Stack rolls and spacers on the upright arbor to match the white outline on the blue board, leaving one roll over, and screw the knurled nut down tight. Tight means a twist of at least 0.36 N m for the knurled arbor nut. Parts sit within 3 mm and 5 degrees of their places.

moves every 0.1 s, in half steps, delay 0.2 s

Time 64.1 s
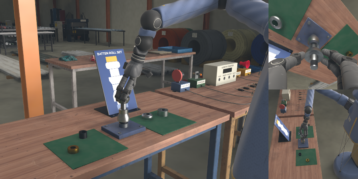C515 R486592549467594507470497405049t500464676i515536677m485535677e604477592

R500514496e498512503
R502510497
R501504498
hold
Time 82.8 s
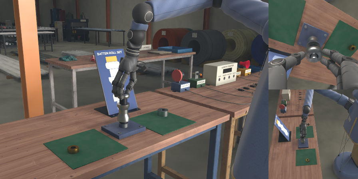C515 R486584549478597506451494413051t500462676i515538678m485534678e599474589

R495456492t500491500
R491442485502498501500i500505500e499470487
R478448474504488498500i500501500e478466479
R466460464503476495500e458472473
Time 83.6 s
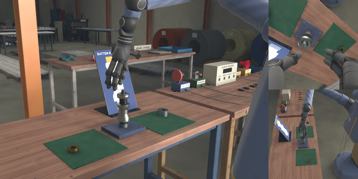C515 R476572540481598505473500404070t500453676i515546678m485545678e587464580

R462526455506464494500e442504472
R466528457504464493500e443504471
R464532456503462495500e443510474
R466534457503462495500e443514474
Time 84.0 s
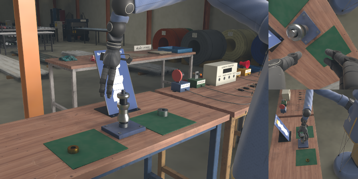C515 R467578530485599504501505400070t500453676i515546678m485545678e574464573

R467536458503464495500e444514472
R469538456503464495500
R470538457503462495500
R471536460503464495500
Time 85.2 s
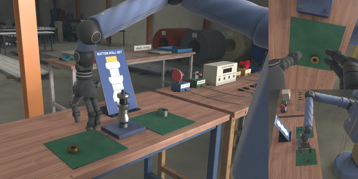C515 R446605504497600501577503437070t500453676i515546678m485545678e538473549

R471536460499468497500
R473534464499472497500
R479524470500484500500
R487514480
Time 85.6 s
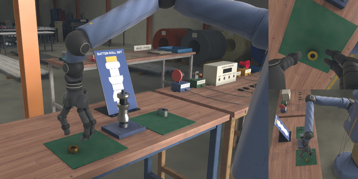C515 R440614496500600500591500458070t500453676i515546678m485545678e528478540

R495506490500500500500
hold
hold
hold
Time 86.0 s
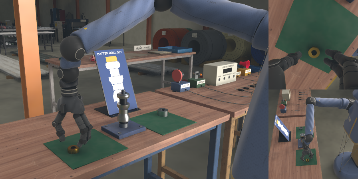C515 R438616493500600500592500460070t500453676i515546678m485545678e526480538

R501506498t500504500i500496500m500496500
R501516498t500505500i500495500m500495500
R501522498i500495500
R501524498t500505500i500495500m500495500
R499522497t500501500i500499500m500500501
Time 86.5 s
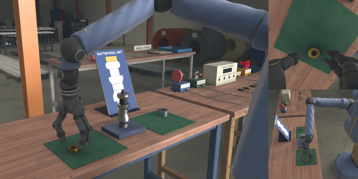C515 R438619493500600500592500460063t500456676i515542678m485542678e525482538

R500518496t500504499i500497499m500497500
R502508497t500502500i500497500
Rt500504500i500497500
Rt500501500m500499500
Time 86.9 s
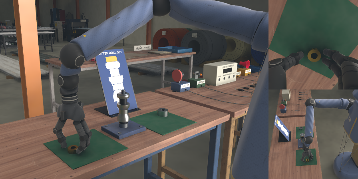C515 R438624493500600500592500460057t500460676i515539678m485539678e524485538

Rt500504500i500497500m500497500
Ri500496500m500496500
R499498497500498500500t500511500i500488500m500489500
R499498497500496500500t500511500i500488500m500489500
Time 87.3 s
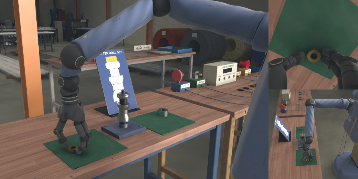C515 R438623493500600500592500460049t500464676i515535678m485536678e524485538

R501498498500494500500t500510500i500490500m500489500
Rt500501500i500499500m500499500
R501498498502496501500t500505498i500497498m500497498e495500492
R499500497502494501500t500510496i500494497m500494497e495500492
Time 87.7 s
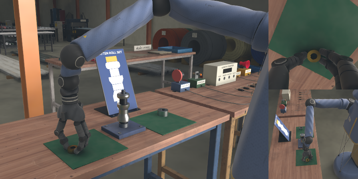C515 R438623493500600500593500463034t500471677i515527679m485528679e524485538

R500498496500494500500i500493497e496502495
Rt500511497i500491498m500491498e498500496
R501496498500498500500
hold
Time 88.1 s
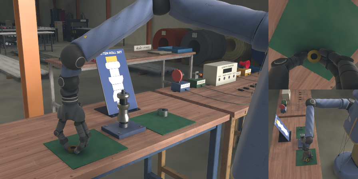C515 R438624493500600500594500467033t500472676i515527678m485528677e524483537

R501488498
R503478499
R507464504
R510452511500496500500
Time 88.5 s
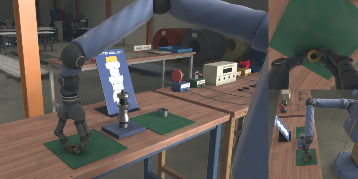C515 R438622493500600500594500467033t500472676i515527678m485528678e525482537

R513450513500482500500
R516454515500470500500
R519456519501464498500
R521458523501464498500
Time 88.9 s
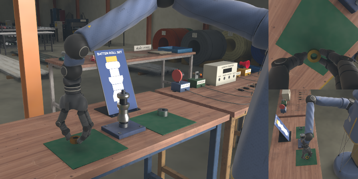C515 R441612497499600500598501479033t500472676i515527678m485528678e530474539

R524460522500464500500
R524460525500464500500
R526462526501464498500e526462504
R525462528500464500500e527460503
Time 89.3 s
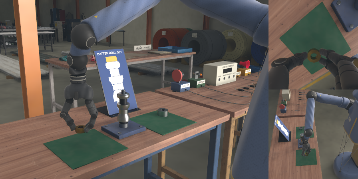C515 R446604503499600500600501508033t500472676i515527678m485528678e536464541

R526466526498464499500
R526466526501462498500
R528466527501462498500e531490527
R528466527500464500500e532498535
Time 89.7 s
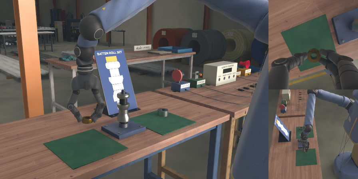C515 R452596509500600500593500536033t500472676i515527678m485528678e543455542

R527468532500464500500
R528468527500464500500
R528468527501464498500e532494525
R527466529501464498500e531500529
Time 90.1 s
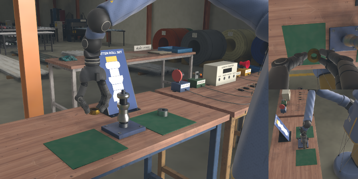C515 R458590516499600500580501560033t500472676i515527678m485528678e552450548

R527468529499464497500
R527468529500464500500e533492523
R528470527500466500500e535504531
R528468530500464500500e534494521
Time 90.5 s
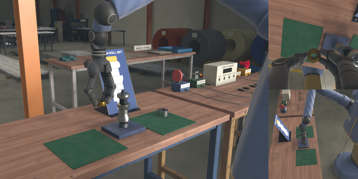C515 R464583523499600500560500580033t500472676i515527678m485528678e560448554

R528468530501462498500
R528468527501464498500e531492518
R528470527501464498500e536506530
R528472530500464500500
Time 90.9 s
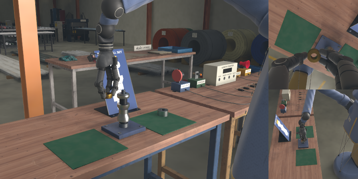C515 R470577530500600500535500594033t500472676i515527678m485528678e569445558

R529472533500464500500
R530474531501464498500
R532480532501464498500
R532484532500464500500
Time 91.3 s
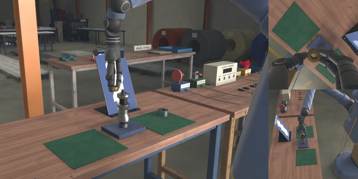C515 R477571538500600500507500600033t500472676i515527678m485528678e577442561

R532490532500468500500
R528492530501474498500
R521496523501484498500
R516496515
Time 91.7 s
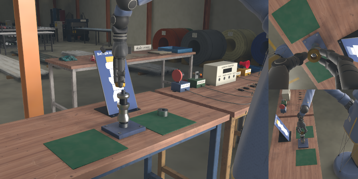C515 R483570546500600500482500598033t500472676i515527678m485528678e585439563

R508496505
hold
hold
R499504497
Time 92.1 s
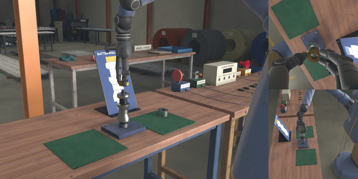C515 R486570548500600500480500598033t500472676i515527678m485528678e587439564

R499510497
R498514496
R498516496
R500514496
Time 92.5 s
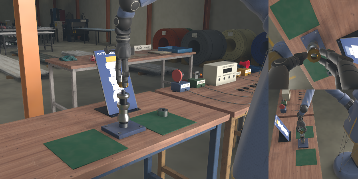C515 R485572548500600500480500598033t500472676i515527678m485528678e586441564

R500508496e495522516
R499504497e497526519
R501506498e497526519
R502506497e496522514
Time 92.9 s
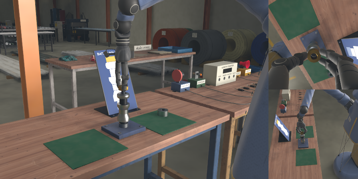C515 R485575548500600500480500598033t500472676i515527678m485528678e585444567

R499506497e496514507
hold
hold
hold
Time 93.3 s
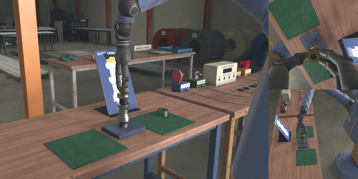C515 R485577548500600500480500598033t500472676i515526678m485527678e585446568

R498498499500542500500
R498498499500584500500
R498500499500598500500
R498498499500598500500e499530521
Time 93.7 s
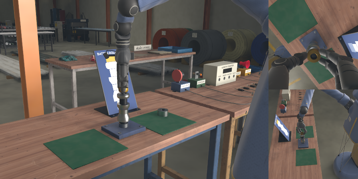C515 R485577548500600500511500599033t500472676i515526678m485527678e585449571

R499498497500600500500
R498500496502600501500i500493498m500493498
R499500497500600500500e499530516
R499498497500596500500
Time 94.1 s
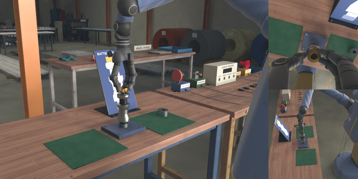C515 R485577548500600500576501565033t500472676i515526678m485528678e586456575

R499498497500594500500
R499500497500592500500
R499498497500594500500e499526513
R499498497500596500500
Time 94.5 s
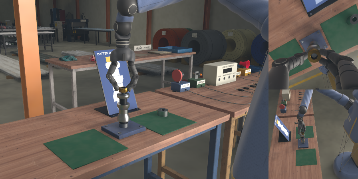C515 R485577549499600500600501498033t500473676i515527678m485528678e586461578

R500500496500596500500
R500498496500594500500e500524512
R499498497500594500500
R500498496500592500500
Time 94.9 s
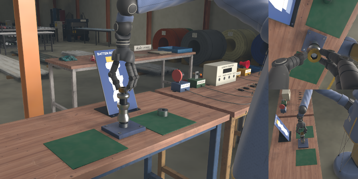C515 R485577549499600500573500432033t500473676i515527678m485528678e587466581

R499498494500596500500e498522511
R499498494502596501500
R499498494502594501500
R499498494500592500500e499522509
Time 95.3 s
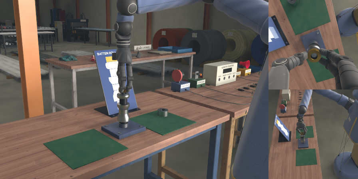C515 R486577549499600500511500401033t500473676i515527678m485528678e587470583

R498498496500590500500e500512504
R498498496500588500500e499490494
R498498496500590500500e499490494
R498498496502592501500
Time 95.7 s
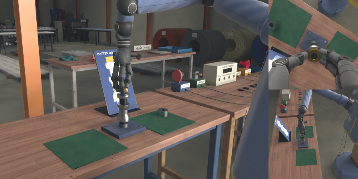C515 R486577549500600500445500417033t500472676i515527678m485528678e587471583

R498498496501592503500e499520509
R498498496499588502500e499502502
R498498496500588500500e497486493
R498498496500592500500e499496497
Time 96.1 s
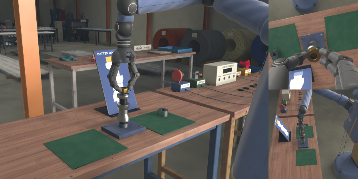C515 R486577549500600501404500471033t500472676i515526678m485527677e587471583

R498498496500594500500
R497498498502594501500
R497498498502584501500e496520507
R498498496500550500500
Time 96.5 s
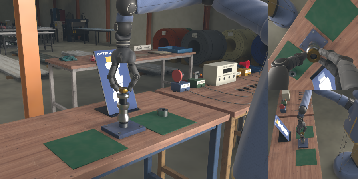C515 R486577548500600501408500540033t500471676i515526678m485527677e586473584

R499498497500516500500
hold
hold
R499496497
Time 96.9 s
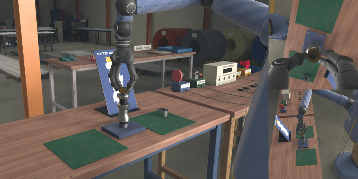C515 R486577548501600500420500560033t500471676i515526678m485527677e586474584

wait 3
R499496497500496500500t500509497i500496499m500495499e503496499
R499498497501490503500t500504499i500498500m500498500e505484496
R499498497501478503500t500499500i500501500m500501500e505476492
R499498497500464500500t500498500i500502500m500502500e502492497
R499498497500440500500t500497500i500503500m500504500
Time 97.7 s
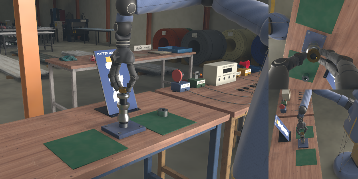C515 R486577548500600500417500555034t500471676i515526678m485527678e586470583

R500498500500416500500t500496500i500504500m500504500
R501496498500406500500i500504500e500486496
R502496497500406500500t500498500
R499496497500406500500i500503500m500501500e501482491
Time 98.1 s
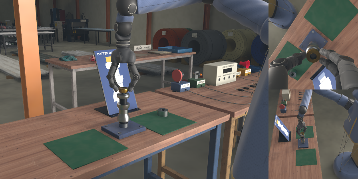C515 R485577549500600500400500507042t500466677i515530678m485531678e587468582

R501498498500406500500m500501500
R501496498500406500500m500501500e499482490
R498498499502408501500
R499496497502408501500m500501500
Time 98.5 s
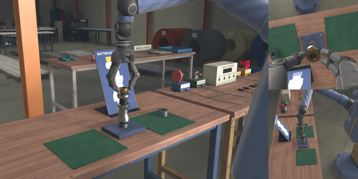C515 R486577549500600500421500439045t500465677i515533678m485532678e587463580

R500498496500406500500e496480488
R499496497500406500500
R499496497500406500500
R501498498501408498500e494482487
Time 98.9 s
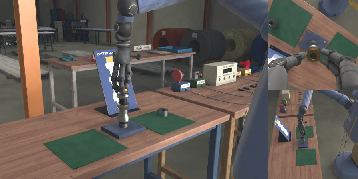C515 R485577549499600500481500402046t500465677i515533678m485533678e587458577

R499498497502406501500
R498496496502404501500e496476483
R500498496500402500500
R500496496500402500500e495476482
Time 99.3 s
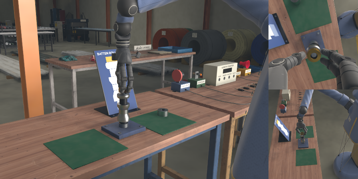C515 R485577549499600500550500414046t500465677i515533678m485533678e586453573

R499496497500402500500
R499496497500402500500
R500498496500402500500e494476480
R500498496500402500500
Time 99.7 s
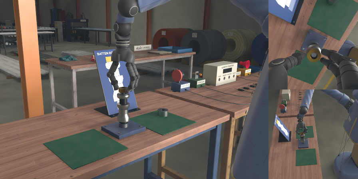C515 R485577549500600500596500472046t500465677i515533678m485533678e585447569

R500496496502402501500
R500496496500402500500e493476477
R502496497500402500500
R500496496500404500500
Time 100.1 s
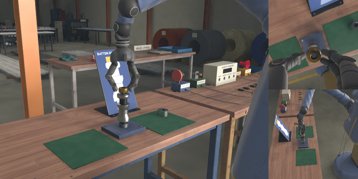C515 R485577548500600500589500546046t500465677i515533678m485533678e584441563

R502498497500402500500e490476475
R502496497500402500500
R502496497500402500500
R502496497500406500500e489478472
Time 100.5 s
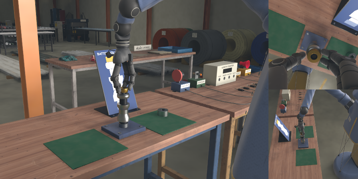C515 R485577548500600500533500594046t500465677i515533678m485533678e582434557

R501496498500436500500
R499498497500476500500
hold
hold
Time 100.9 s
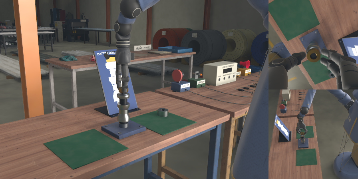C515 R485577548500600500478500597046t500465677i515533678m485533678e581431553

R502496497t500503500i500497500m500498500
R500496496502504501500t500510500i500490500m500490500e504516519
R500496496502506501500t500503500i500498500m500498500e504524527
R501498498500506500500t500502500i500498500m500498500e504524524
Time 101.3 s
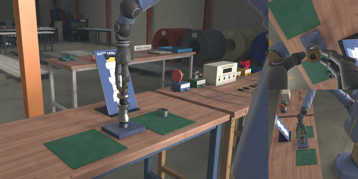C515 R485577548500600500478500598044t500466677i515532678m485533678e582432554

R499498497500508500500t500503499i500498499m500498499e502524523
R499498497500518500500t500508498i500494499m500495499e501526524
R499498497500550500500t500512497i500492498m500492498
R499498497500582500500t500512496i500492498m500491498
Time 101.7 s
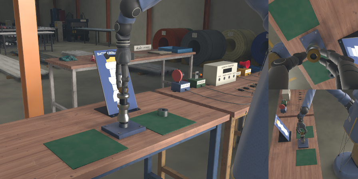C515 R485577548499600500485500599036t500470677i515528678m485529678e583436559

R499498497500596500500
R499498497500596500500i500492498e502532527
R499498497500598500500t500511497
R499498497500598500500
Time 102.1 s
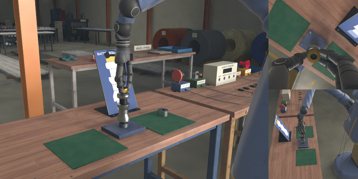C515 R485577548500600500545500589033t500472676i515526678m485528678e585442565

R499498497500598500500e501532524
R499498497500598500500
R499498497500598500500e500530522
R499498497500598500500
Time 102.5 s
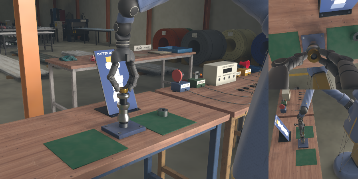C515 R485577549500600500594500535033t500472676i515527678m485528678e585449570

R500498496502598501500
R500498496502598501500e502530520
R500498496500594500500
R500498496500594500500e501528517
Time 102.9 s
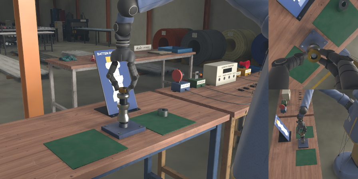C515 R485577549499600501592501461033t500472676i515527678m485528678e586455574

R500498496499594502500
R499498494499596502500e502526515
R500498496500594500500
R499498494500592500500
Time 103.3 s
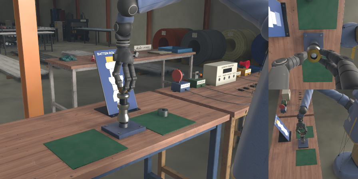C515 R485577549499600500542500409033t500472676i515527678m485528678e587460578

R499498494500594500500e499528513
R498498496500594500500
R498498496502596501500e498524511
R498498496502596501500
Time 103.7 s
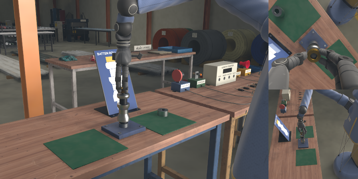C515 R486577549500600500472500404033t500472677i515526678m485527678e587465581

R498498496500594500500e498524511
R498498496500594500500
R498498496500594500500e499522509
R498498496500594500500
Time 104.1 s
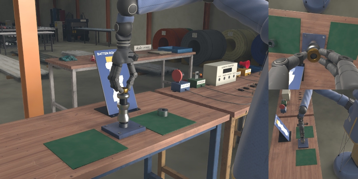C515 R486577549500600500415500447033t500472677i515526678m485527678e586470583

R498496496502594501500e499520509
R498498496502592501500
R498498496499588502500e501506503
R498496496499570502500e503482492
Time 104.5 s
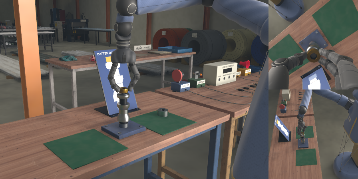C515 R486577548500600500401500516033t500471677i515526678m485527678e586474584

R499496497502536501500
hold
R499498497500500500500
hold
